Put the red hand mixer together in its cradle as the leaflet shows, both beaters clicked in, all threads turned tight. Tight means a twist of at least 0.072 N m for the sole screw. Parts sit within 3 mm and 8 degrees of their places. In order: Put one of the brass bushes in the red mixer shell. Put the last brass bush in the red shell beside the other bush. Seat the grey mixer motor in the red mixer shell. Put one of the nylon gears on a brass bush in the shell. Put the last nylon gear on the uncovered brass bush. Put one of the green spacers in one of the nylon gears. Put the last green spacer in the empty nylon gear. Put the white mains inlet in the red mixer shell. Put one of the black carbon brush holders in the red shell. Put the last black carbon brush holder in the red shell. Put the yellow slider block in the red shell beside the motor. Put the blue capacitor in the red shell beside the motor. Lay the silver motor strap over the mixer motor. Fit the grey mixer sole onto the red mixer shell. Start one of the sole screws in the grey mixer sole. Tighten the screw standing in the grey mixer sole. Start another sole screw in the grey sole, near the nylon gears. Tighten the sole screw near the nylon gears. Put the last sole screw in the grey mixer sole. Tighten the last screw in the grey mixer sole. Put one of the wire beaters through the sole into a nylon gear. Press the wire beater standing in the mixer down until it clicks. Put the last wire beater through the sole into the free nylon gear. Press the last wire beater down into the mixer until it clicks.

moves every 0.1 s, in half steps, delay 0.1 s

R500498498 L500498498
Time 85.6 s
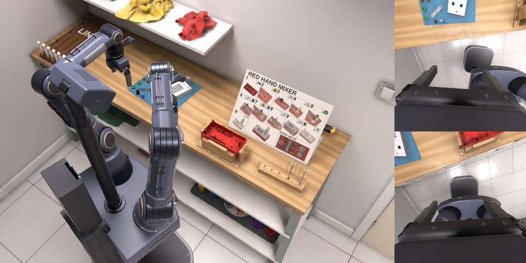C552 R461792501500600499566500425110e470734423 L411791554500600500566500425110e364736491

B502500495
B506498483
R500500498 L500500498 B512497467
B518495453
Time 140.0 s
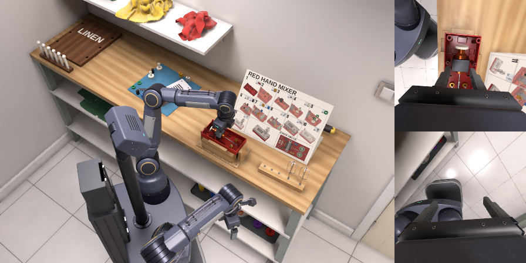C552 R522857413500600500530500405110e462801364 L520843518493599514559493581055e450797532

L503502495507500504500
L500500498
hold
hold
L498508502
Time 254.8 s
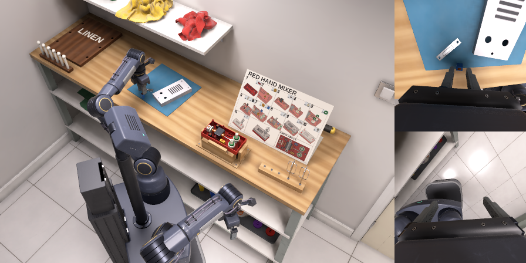C552 R522857414500600500530500405110e462801364 L420859600500600500564500423028e387808529

L500510502500502500500
L500520502502504500500
L498522500
L498516500
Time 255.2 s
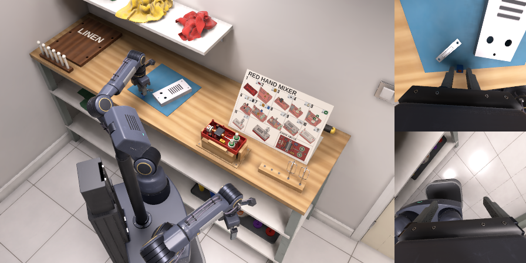C552 R522857414500600500530500405110e462801364 L420863600500600501563501422028e386809529

L500508500
L500502498
hold
L500498500500500500485
L500498500
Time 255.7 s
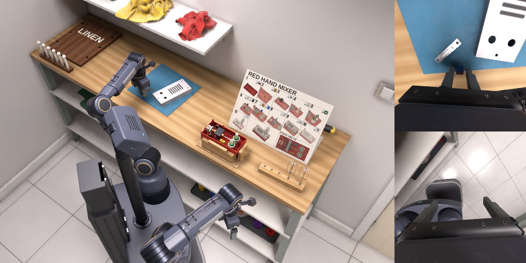C552 R522857414500600500530500405110e462801364 L420864600500600501563501422028e386809529

hold
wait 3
L500500500500500500493
L500500500500500500504
hold
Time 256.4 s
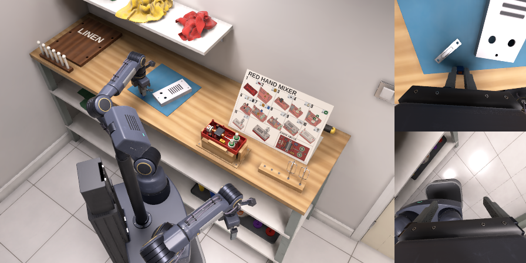C552 R522857413500600500530500405110e462801364 L420864600500600500563500422017e386809529

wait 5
L500482498
L505464495
L524444482500498502500
L546434466e520484492
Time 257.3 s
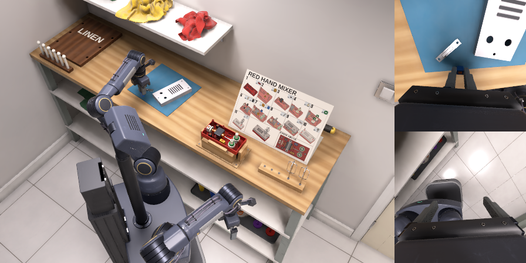C552 R522857414500600500530500405110e462801364 L421859599500600501563501422017e388807528

L569434451500496500500e518486491
L581444441498494498500e518486491
L586454438498494500500e522484494
L588460436500494500500e522486500
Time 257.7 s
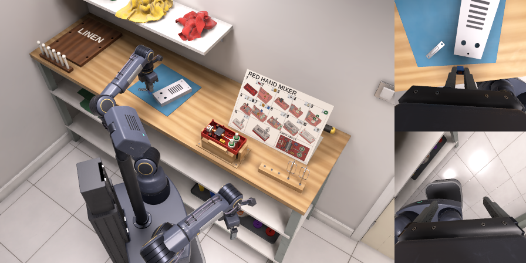C552 R522857414500600500530500405110e462801364 L436845589500600501566501425017e393804526

L591464435500494500500e526488503
L593466433498494500500e533486507
L593470435498494500500
L595472434498492498500
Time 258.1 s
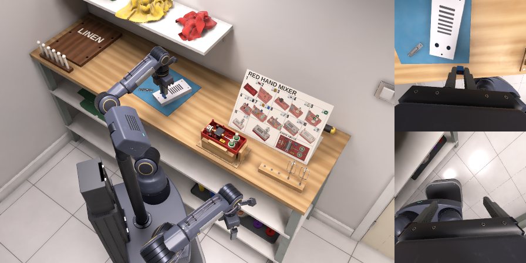C552 R522857413500600500530500405110e462801364 L456838574499600500569501428017e400801528

L596476432500492498500
L596478432500492500500
L593480433498492500500
L593482433498492498500
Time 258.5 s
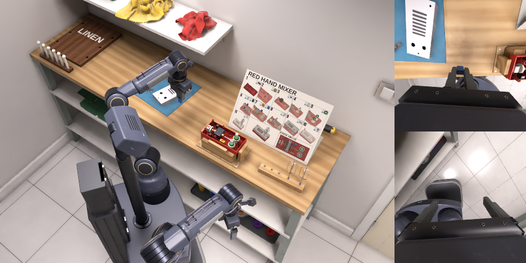C552 R522857413500600500530500405110e462801364 L477832560499600501574501432017e412797529

L593486433500494498500
L593488433500494500500
L593490433500492500500
L596492432500494498500
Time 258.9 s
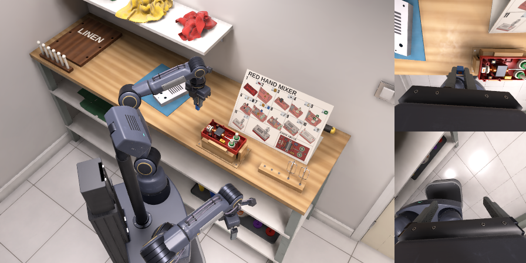C552 R522857413500600500530500405110e462801363 L498829545499600500577501437017e429794528

L593496433500494498500
L594502431498494498500
L586510438498496500500
L577520444500496500500
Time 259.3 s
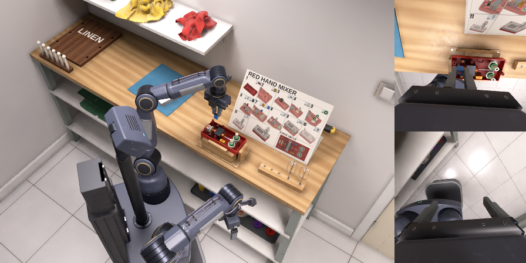C552 R522857413500600500530500405110e462801363 L519829530499600500580501440017e447794524

L553532462
L529540479
L510538492
L500532498
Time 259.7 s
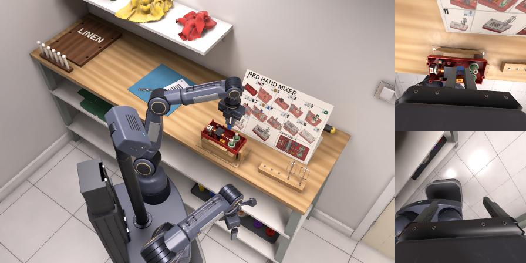C552 R522857413500600500530500405110e462801363 L529837522499600501581501441017e454795522

L498524502
L498518502
L498516502
L498516500
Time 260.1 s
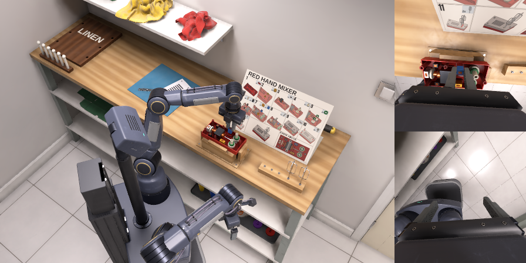C552 R522857413500600500530500405110e462801363 L530842522499600500581501441017e453795523

L496512499
L496510501
L498504502
hold
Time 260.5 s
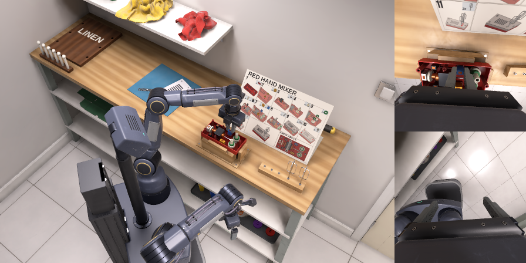C552 R522857413500600500530500405110e462801363 L529845522499600500581501441017e452795523

L498500500
hold
hold
L498498502500498498500
L498500502
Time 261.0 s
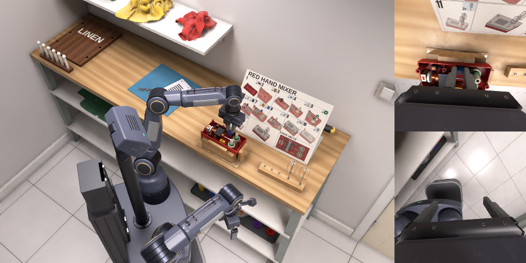C552 R522857413500600500530500405110e462801364 L530845523499600500581501442017e452795523

L496502501
L498504502
L498508502
L498510502500500500500
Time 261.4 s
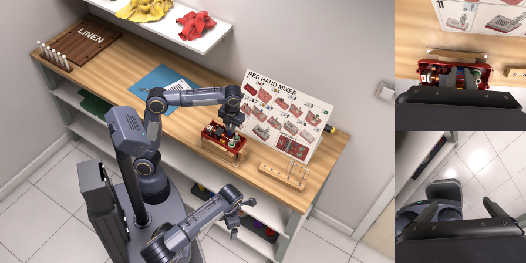C552 R522857413500600500530500405110e462801364 L529846523500600500581500442017e451795523

L498498500
hold
hold
hold
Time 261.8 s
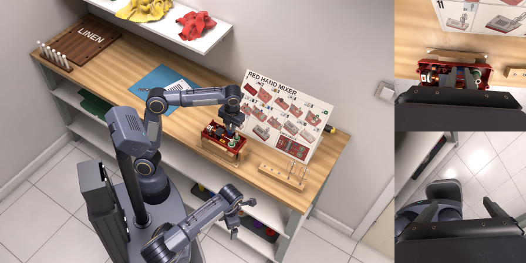C552 R522857413500600500530500405110e462801364 L529845523500600500581500442017e451795523

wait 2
L498498502
L500496502
L499496504
L497498504
L494498501
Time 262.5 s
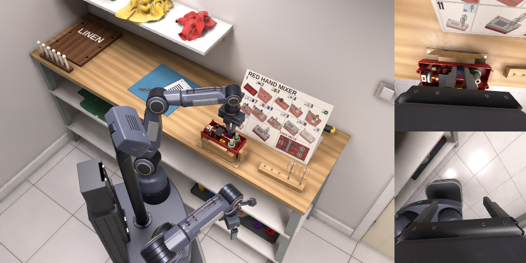C552 R522857413500600500530500405110e462801364 L530845523500600500581500442017e452795523

L495498497
L497498495
L501500496
hold
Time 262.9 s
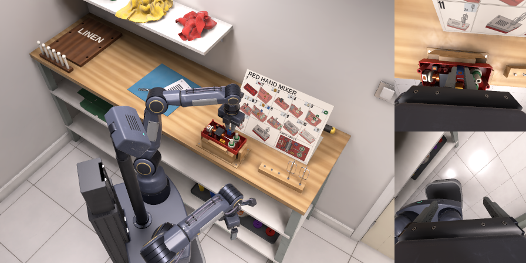C552 R522857413500600500530500405110e462801364 L529845523500600500581500442017e451795523

L502498500
L502498502
L498502502
L496504501
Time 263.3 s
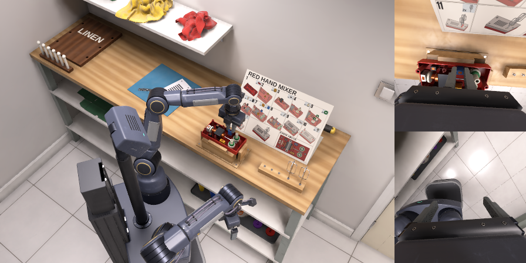C552 R522857413500600500530500405110e462801364 L530845523500600500581500442017e452795523

L494504501
L496506499
L496508499
L498498500500500500500
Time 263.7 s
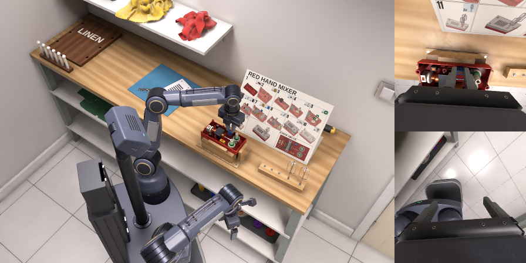C552 R522857413500600500530500405110e462801364 L530846523501600500581499442017e451795523

L498498500
hold
hold
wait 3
L496500499
